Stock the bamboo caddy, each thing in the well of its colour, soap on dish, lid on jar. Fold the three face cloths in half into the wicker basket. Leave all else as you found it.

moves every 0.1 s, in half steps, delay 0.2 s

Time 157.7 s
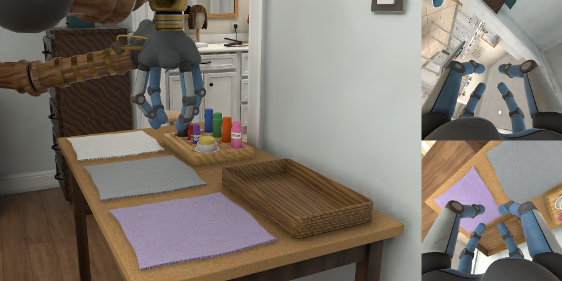C516 R480557488499600500582500557050t500465679i535500679m500534679r465500679e448495390 L463521608503485599400490502050t500535679i535500679m500465678r465500679e356541546

L513534487491526463500e486508539
L514548500473520461500e496504524
L517552504462514463500e506500509
L519554503458510465500e511498502
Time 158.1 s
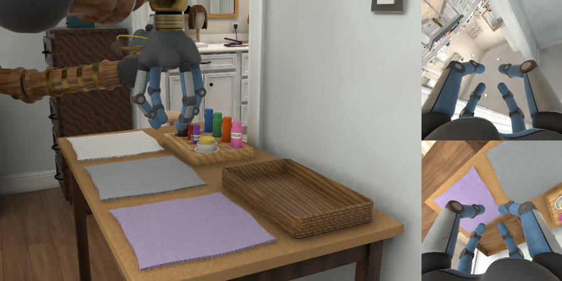C516 R480557488499600500582500557050t500465679i535500679m500534679r465500679e448495390 L467526604517481597403517520050t500535679i535500679m500465678r465500679e352544555

L520552499454508468500e513498502
L521550497451506468500e516498501
L523548491451504468500e517496499
L524548485451502468500e519496500
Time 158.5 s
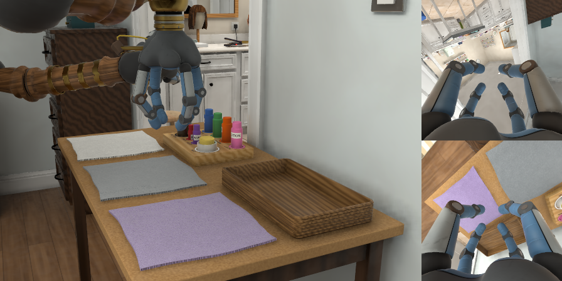C516 R481557488499600500582500557050t500465679i535500679m500534679r465500679e448495390 L472539604522507597414548516050t500535679i535500679m500465678r465500679e354543556

L527544477450500470500e519496500
L529540471452500471500e521496502
L529538466452498471500e518496505
L527536463449496472500e517498507
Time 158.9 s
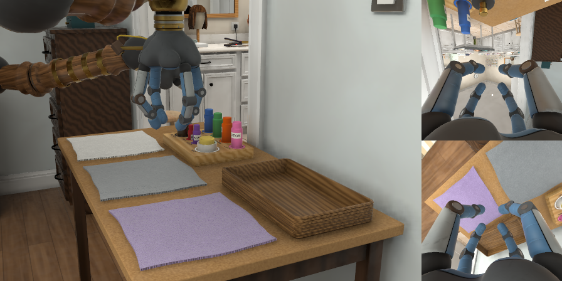C516 R480557488499600500582500557050t500465679i535500679m500534679r465500679e448495390 L478550600528535589429570495050t500535679i535500679m500465678r465500679e358543556

L527530458448496473500e519498508
L528526454447494475500e518496509
L525524452446492477500e518496509
L522520452447490479500e516496513
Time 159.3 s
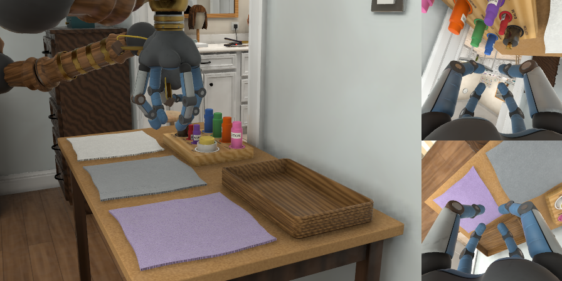C516 R480557488499600500582500557050t500465679i535500679m500534679r465500679e448495390 L486559590535559573446576464050t500535679i535500679m500465678r465500679e362542558

L520516455447490479500e513498513
L515510459446488484500e511498512
L509508465445488485500e511498512
L508500469446486488500e508498513
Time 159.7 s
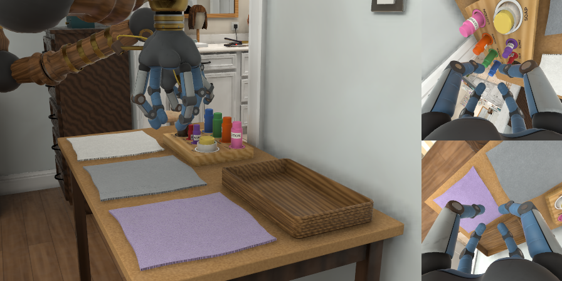C516 R480557488499600500582500557050t500465679i535500679m500534679r465500679e448495390 L491564578541577549462563432050t500535679i535500679m500465678r465500679e364542560

L505496474446486491500e508498513
L505488477446488491500e508498513
L504482479448490492500e507500514
L506472480452492493500e509498515
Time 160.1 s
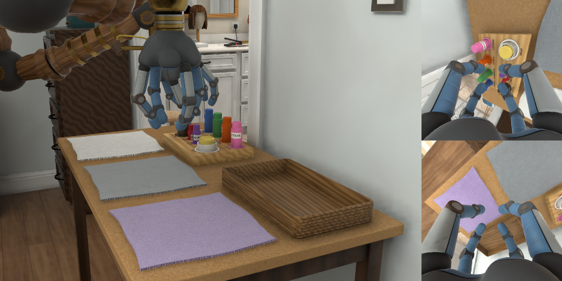C516 R480557488499600500582500557050t500465679i535500679m500534679r465500679e448495390 L494565570544587520476533409050t500535679i535500679m500465678r465500679e365541563

L508464477457498493500e512496518
L512462474464508493500e516496520
L514466475476514494500e518496519
L513472477486516493500e518494519
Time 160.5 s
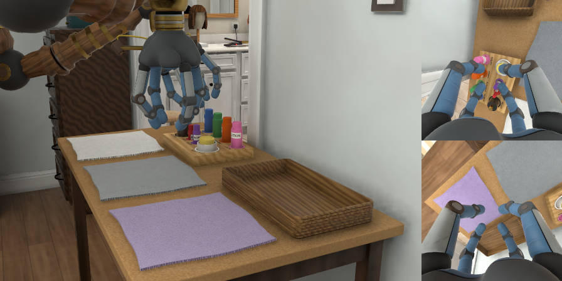C516 R480557488499600500582500557050t500465679i535500679m500534679r465500679e448495390 L496558563549587491480501402050t500535679i535500679m500465678r465500679e367541567

L511478479492518495500e516494520
L509484482496518495500e515494522
L507486483496518495500e513494523
L504486486496518495500e513496523
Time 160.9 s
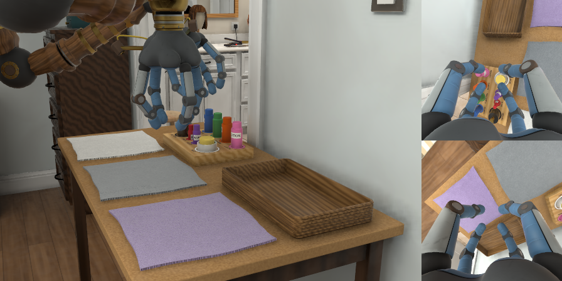C516 R480557488499600500582500557050t500465679i535500679m500534679r465500679e448495390 L500553558551583477468493405050t500535679i535500679m500465678r465500679e370540571

L503488488499518494500e512496525
L503492488499518494500e511494527
L499494490498516496500e510494525
L497494491499516497500e510494525
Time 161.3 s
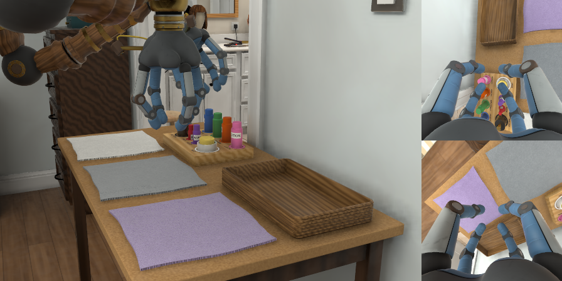C516 R480557488499600500582500557050t500465679i535500679m500534679r465500679e448495390 L501550554550581469455493411050t500535679i535500679m500465678r465500679e372539576

L496496492499516497500e509494527
L493498493498516499500e507494529
L491500492498516499500e505494529
L491502492498514499500e505494529
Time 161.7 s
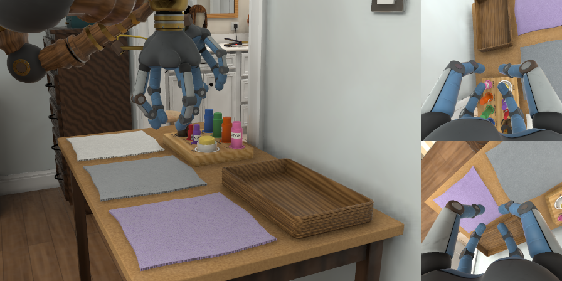C516 R480557488499600500582500557050t500465679i535500679m500534679r465500679e448495390 L501550551547580463445494417050t500535679i535500679m500465678r465500679e373538582

L489504491498514499500e505494529
L486504488500512500500e502494530
L483506486502512501500e502494530
L480508482502512501500e502494530
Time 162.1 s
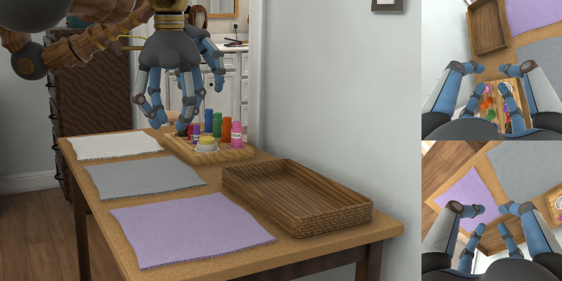C516 R480557488499600500582500557050t500465679i535500679m500534679r465500679e448495390 L499551549544579458436494423050t500535679i535500679m500465678r465500679e373537588

L480510480501510503500e502492530
L478508479501508503500e502492530
L477510477502506504500e502492530
L475508476502506504500e505490529
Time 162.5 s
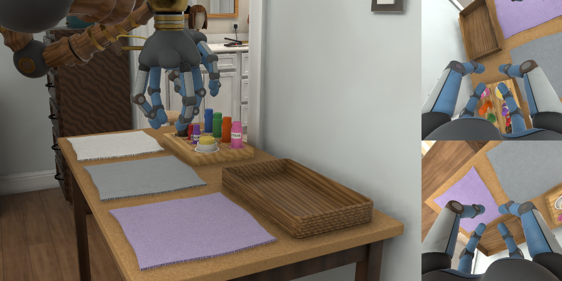C516 R480557488499600500582500557050t500465679i535500679m500534679r465500679e448495390 L495553544539580456431494428050t500535679i535500679m500465678r465500679e372536594

L474504478504506505500e509488534
L473500482504506505500e511484538
L473496487505506503500e515480543
L471492493507508504500e518476550
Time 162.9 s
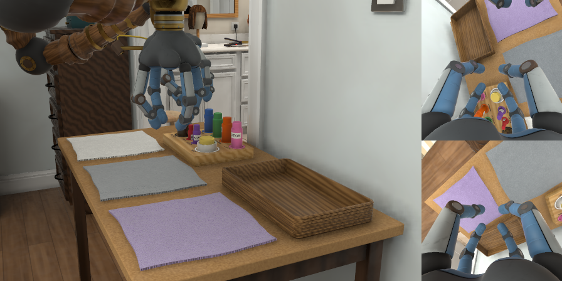C516 R480557488499600500582500557050t500465679i535500679m500534679r465500679e448495390 L490555539535583457428494431050t500535679i535500679m500465678r465500679e373534600

L469490496508508505500e521472552
L470488502508508505500e521468552
L470488506508508505500e521468552
L469488511509506504500e520468549
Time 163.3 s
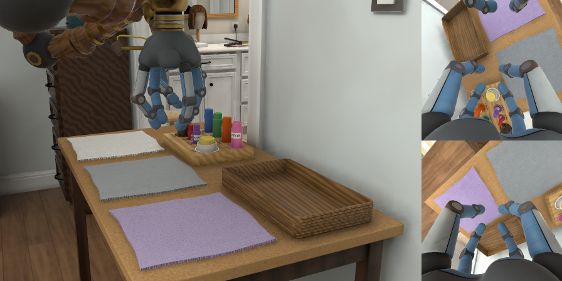C516 R480557488499600500582500557050t500465679i535500679m500534679r465500679e448495390 L484554538531586460425496434050t500535679i535500679m500465678r465500679e375529611

L470490514508506505500e518468545
L470492514508506505500e518466543
L468496515510506507500e518466543
L469496518510504507500e517466540
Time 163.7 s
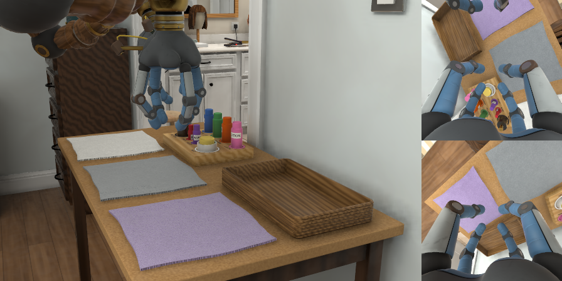C516 R480557488499600500582500557050t500465679i535500679m500534679r465500679e448495390 L478552540526590465422499438050t500535679i535500679m500465678r465500679e378523621

L468498520510504507500e514468538
L468498520510504507500e512468537
L467500521510504507500e511468534
L467502521509504508500e510468533
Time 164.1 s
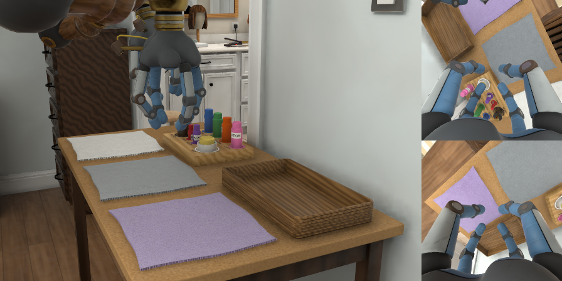C516 R480557488499600500582500557050t500465679i535500679m500534679r465500679e448495390 L471552544522593471420500440050t500535679i535500679m500465678r465500679e380516630

L467504521509502508500e508470532
L467504524510502507500e506470530
L467504524508502505500e505472529
L467504524507502507500e504472527
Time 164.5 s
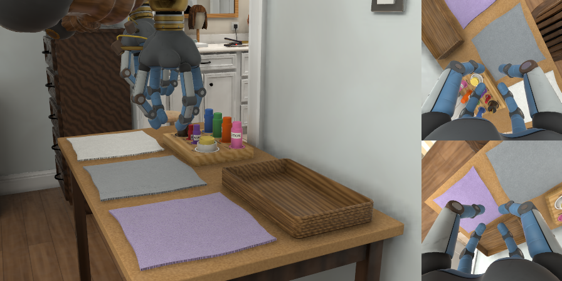C516 R480557488499600500582500557050t500465679i535500679m500534679r465500679e448495390 L464553549517596478419501442050t500535679i535500679m500465678r465500679e381510637

L469504525509502508500e506472523
L469504525510502507500e505474522
L470504524508502505500e505476522
L471504522507500507500e503476521
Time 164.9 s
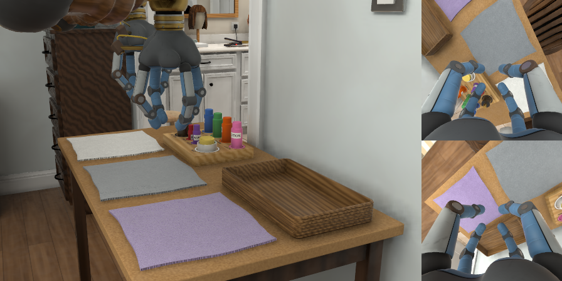C516 R480557488499600500582500557050t500465679i535500679m500534679r465500679e448495390 L457554554512598484418501443050t500535679i535500679m500465678r465500679e381504642

L471504522507500507500e502476518
L473504523508500505500e502478518
L474504521507500504500e501480517
L475502520506500506500e500482514
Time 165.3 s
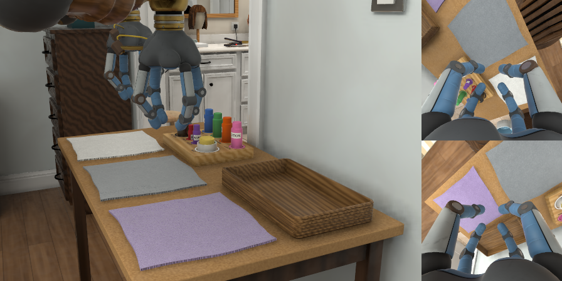C516 R480557488499600500582500557050t500465679i535500679m500534679r465500679e448495390 L451555559508599490418501443050t500535679i535500679m500465678r465500679e381499647

L475502520506500506500e501482513
L476504518507500504500e501484513
L480502516505500503500e502486511
L483502515504500505500e501486510
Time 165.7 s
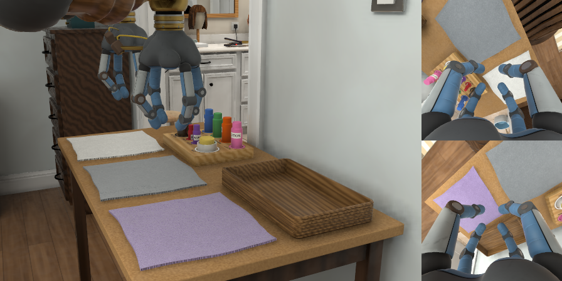C516 R480557488499600500582500557050t500465679i535500679m500534679r465500679e448495390 L446556564504600495418501443050t500535679i535500679m500465678r465500679e380495650

L484502513504500505500e502488508
L485500512503500502500e500490507
L486500510503500502500e500492507
L489500510e501492506
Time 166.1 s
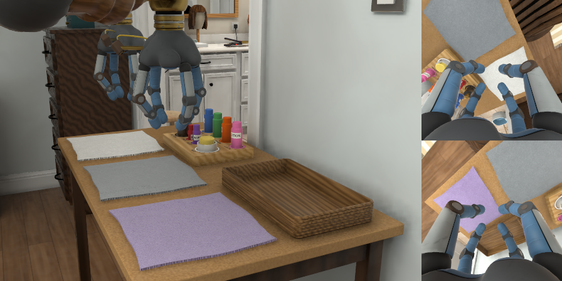C516 R480557488499600500582500557050t500465679i535500679m500534679r465500679e448495390 L443557567501600498418500443050t500535679i535500679m500465678r465500679e380493652

L490500508502500501500
L491500506502500501500
hold
hold
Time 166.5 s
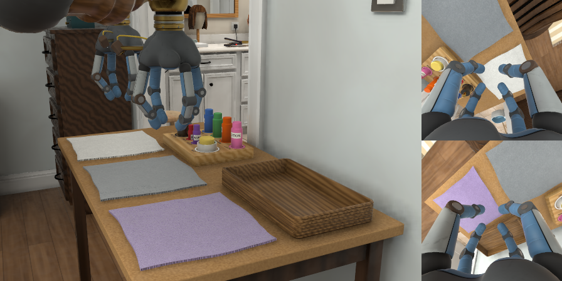C516 R480557488499600500582500557050t500465679i535500679m500534679r465500679e448495390 L441557569500600500418500443050t500535679i535500679m500465678r465500679e380492653

hold
B500497500
B500489500
B500477500
B500466500
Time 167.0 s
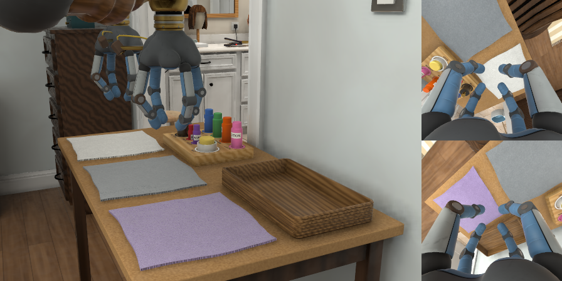C516 R481557488500600500582501557050t500465679i535500679m500534679r465500679e449495388 L441557568500600500418500443050t500535679i535500679m500465678r465500679e381492651

B500457500
B500450500
B500446500
B500445500
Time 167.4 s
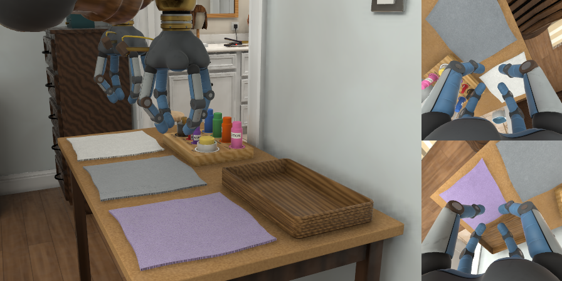C516 R489557470500600500582501557050t500465679i535500679m500534679r465500679e456495371 L449557551500600500418500443050t500535679i535500679m500465678r465500679e388492635

B500446499
B500451499
B500458500
B500466500
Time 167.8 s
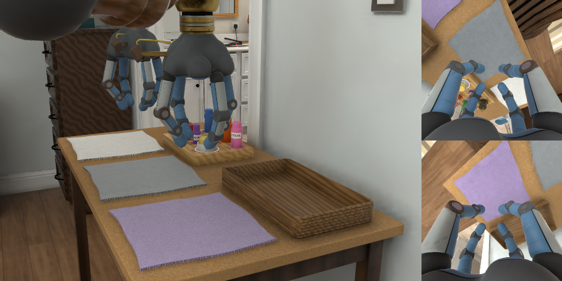C516 R498557450499600500582500557050t500465679i535500679m500534679r465500679e466495350 L458557531500600500418500443050t500535679i535500679m500465678r465500679e398492614

B500477500
B500489500
hold
hold
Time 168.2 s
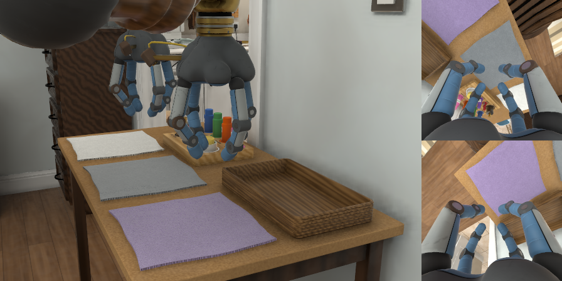C516 R503557438499600500582500557050t500465679i535500679m500534679r465500679e471495341 L463557519500600500418500443050t500535679i535500679m500465678r465500679e402492604

hold
hold
hold
hold
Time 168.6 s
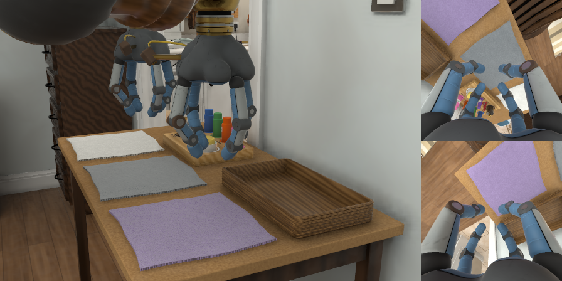C516 R503557440500600500582501557050t500465679i535500679m500534679r465500679e470495340 L463557520500600500418500443050t500535679i535500679m500465678r465500679e402492604

hold
hold
hold
Rt500494503i510500503m500506502r491500503
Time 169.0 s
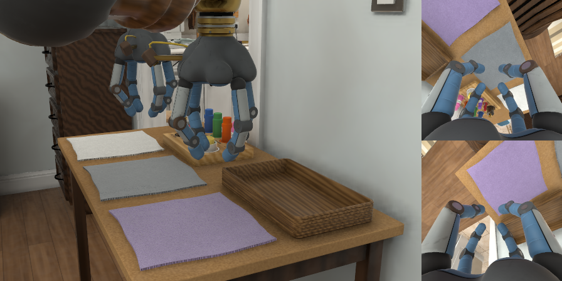C516 R503557438499600500582500557050t500465679i535500679m500534679r465500679e470495340 L463557519500600500418500443050t500535679i535500679m500465678r465500679e402492604

Rt500475507i529500507m500527506r472500506
Rt500445506i579500498m500553505r422500498
Rt500443501i598500479m500565499r402500479
Rt500453494i572500479m500552494r420500474
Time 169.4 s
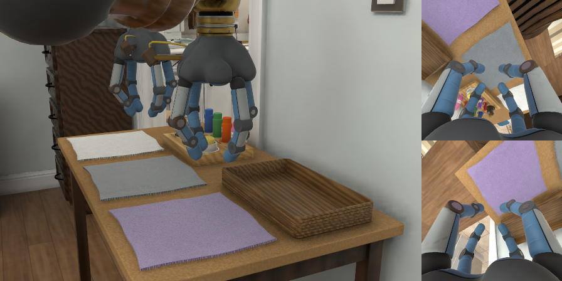C516 R503557439499600500582500557078t500451684i551500684m500548683r449500684e470495340 L463557519500600500418500443050t500535679i535500679m500465678r465500679e402492604

Rt500473493i535500483
Rt500484495i516500489r483500487
Ri512500491
Rt500497499r496500497
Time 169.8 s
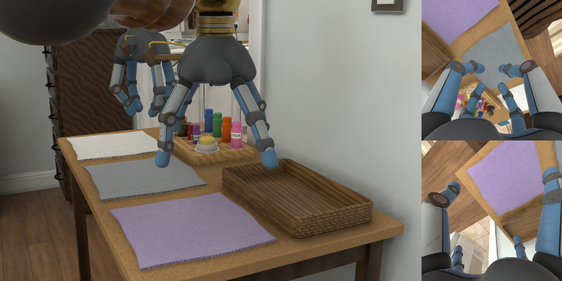C516 R503557439499600500582500557194t500393680i635500666m500607680r359500662e470495340 L463557519500600500418500443050t500535679i535500679m500465678r465500679e402492604

hold
Rt500502500 Lt500509503i513500504m500491503r486500504
Lt500528506i542500508m500468507r459500507
Lt500553506i588500494m500447505r412500493
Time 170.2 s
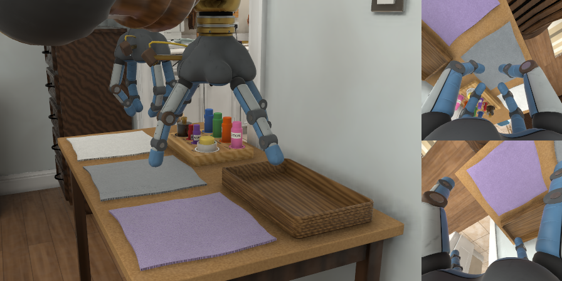C516 R503557439499600500582500557196t500388678i645500658m500609679r354500657e470495340 L463557519500600500418500443051t500535679i535500679m500465678r465500679e402492604

Lt500562498i592500480m500441498r408500479
Lt500547494i570500473m500452494r429500473
Lt500526494i534500479r466500480
Lt500510497i515500488r485500489
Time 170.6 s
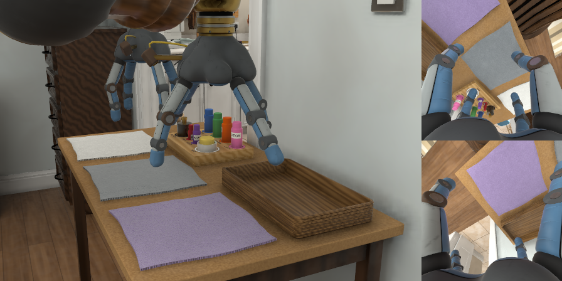C516 R503557439499600500582500557196t500390679i645500658m500609679r354500657e470495340 L463557519500600500418500443164t500594684i623500674m500410684r378500674e402492604

hold
hold
Li501500499
Rt500505500m500496500 Lt500490500m500504500
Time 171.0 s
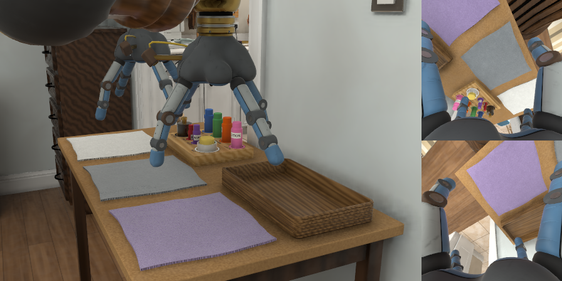C516 R503557439499600500582500557196t500390679i645500658m500609679r354500657e470495340 L463557519500600500418500443195t500610679i645500658m500391679r354500658e402492604

Rt500511500m500491499 Lt500487500m500510499
Rt500512500m500489500 L498500499t500488500m500511500
Rt500510500m500489499 Lt500492499m500510499
Rt500507500m500488500 Lt500495500m500511500
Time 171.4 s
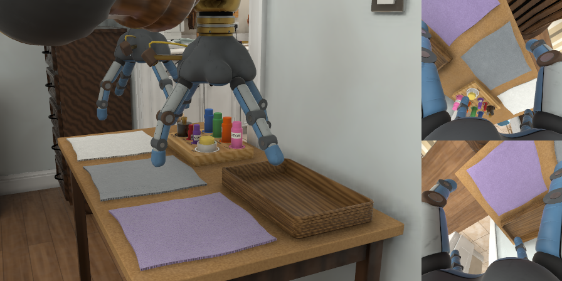C516 R503557439499600500582500557185t500398679i645500658m500602679r354500657e470495340 L463557519500600500418500443182t500600679i646500658m500398679r354500658e403492604

Rt500505500m500489500 Lt500495500m500511500
Rt500505500m500488500 Lt500495500m500511500
Rt500506500m500488500 Lt500493500m500511500
Rt500507500m500488500 Lt500493500m500511500
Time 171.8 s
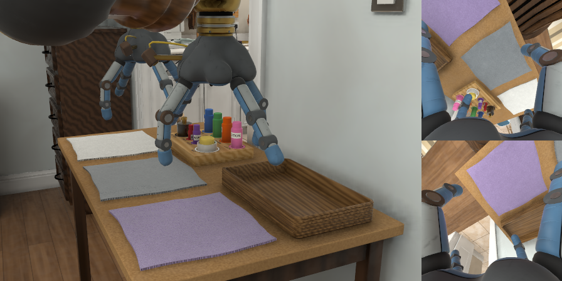C516 R503557439499600500582500557162t500408679i645500658m500589679r354500657e470495340 L463557519500600500418500443162t500592679i646500658m500411679r354500658e403492604

Rt500508500m500488500 L497498501t500493500m500512500
Rt500508500m500488500 Lt500493500m500512500
Rt500508500m500488500 Lt500492500m500512500
Rt500508500m500488500 Lt500492500m500512500
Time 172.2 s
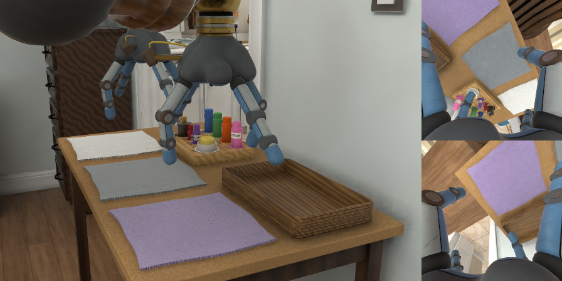C516 R503557439499600500582500557139t500416679i645500658m500575679r354500657e470495340 L463557519500600500418500443140t500584679i646500658m500424679r354500658e403492604

Rt500509500m500488500 Lt500492500m500512500
Rt500509500m500488500 Lt500492500m500512500
Rt500510500m500488500 Lt500491500m500512500
Rt500512500m500488500 Lt500489500m500512500
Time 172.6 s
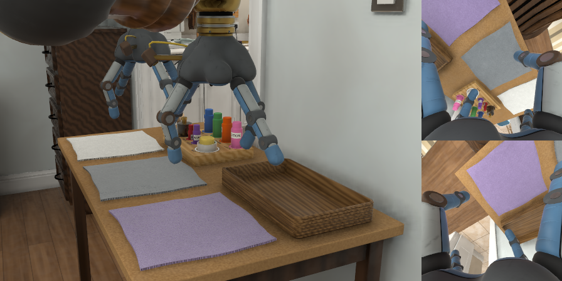C516 R503557439499600500582500557115t500427679i645500658m500561679r354500657e470495340 L463557519500600500418500443117t500574679i646500658m500438679r354500658e403492604

Rt500512500m500488500 Lt500488500m500513500
Rt500512500m500488500 Lt500488500m500513500
Rt500512500m500489500 Lt500488500m500513500
Rt500512500m500495500 Lt500488500m500506500
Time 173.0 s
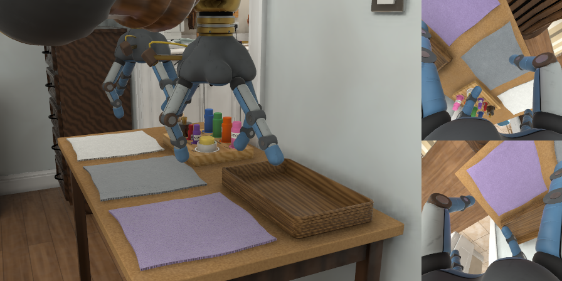C516 R503557439499600500582500557087t500440679i645500658m500547679r354500657e470495340 L463557519500600500418500443089t500561679i646500658m500452679r354500658e403492604

Rt500512500m500495500 Lt500488500m500505500
Rt500512500 Lt500488500
Rt500502499m500495499r501500501 Lt500499500m500504499
Rt500501500m500499500r500499500 Lt500497498i497500502m500508497r502500502
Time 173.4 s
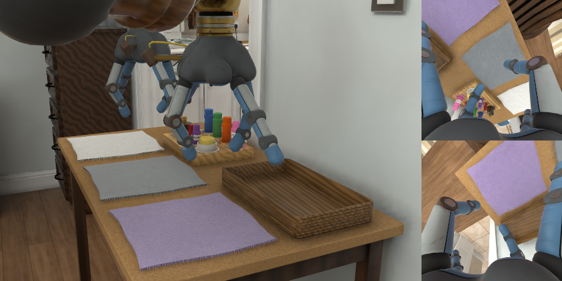C516 R503557439499600500582500557064t500455679i645500658m500539679r354500657e470495340 L463557519500600500418500443065t500546679i646500658m500461679r354500658e403492604

Rt500501500r500499500 Lt500496500i501500500m500500499r500500499
Rt500506499i499500500m500495498r502500501 Lt500496499i500499500m500502499r501500500
Rt500501500i501500499m500501500r500501500 Lt500494499i497500503m500505498r503500502
Rt500501500m501500500 Lt500492496i492500506m500512495r505500504
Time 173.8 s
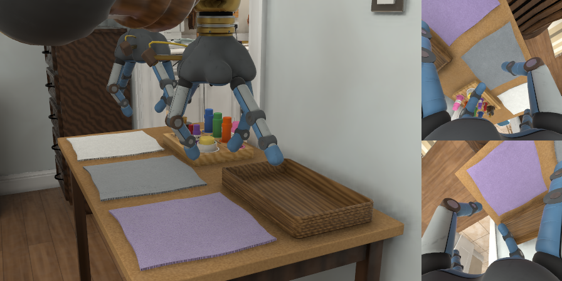C516 R503557439499600500582500557058t500459679i645500658m500536679r354499658e470495340 L463557519500600500418500443055t500541678i644500658m500466678r356500659e403492604

Rt500503499i502500498m500497499r501500501 Lt500492497m500512495r506500505
R497500501t500502500i503500497m500502500r499500500 Lt500501502i504500497m500492503r492500493
Rt500502499i502500498m500497499r501500501 L498500499m500488505r488500490
R496502499t500500501i505500496m500503501r499500499 L501502496r490500491
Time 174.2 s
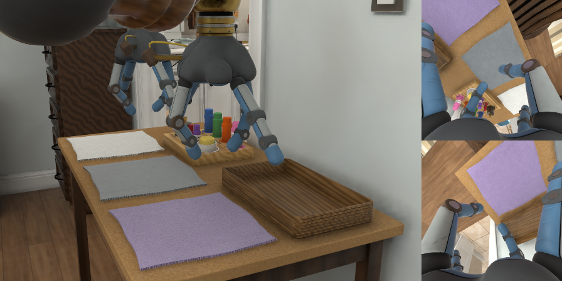C516 R503557439499600500582500557052t500463678i643500661m500534678r355500658e470495340 L463557519500600500418500443038t500533676i639500663m500475674r365500667e403492604

R497504498 L500502493r495500496
R497506498i503500497m500503501r497500497 L501502491r497500497
R496506499 L502504489r495500496
R496508499 L503506488
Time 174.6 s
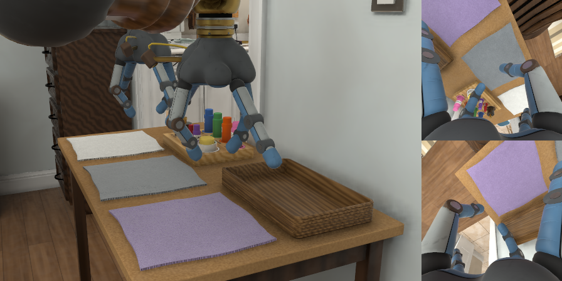C516 R503558438499600500582501557054t500463679i646500658m500536678r357500660e469495340 L464558518500600500418500443054t500537679i645500658m500463679r358500661e404492603

R497510498 L504508486r497500497
R497510498 L505508484
R495510497 L505508482
R495512497 L506508480
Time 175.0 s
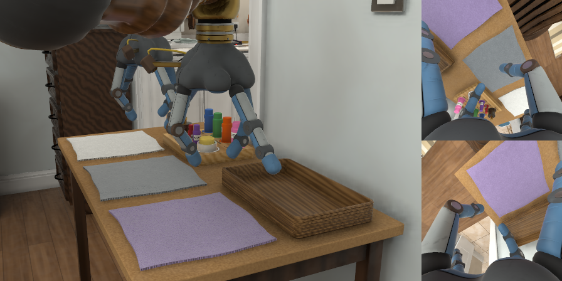C516 R502561438499600500582501557055t500463679i646500657m500537679r356500660e468496340 L465559515500600500418500443055t500537679i645500658m500463679r354500657e406494600

R495514497 L506508480
R494516498 L506508480
R494516498 L507510478
R495514497 L508510477e521502483
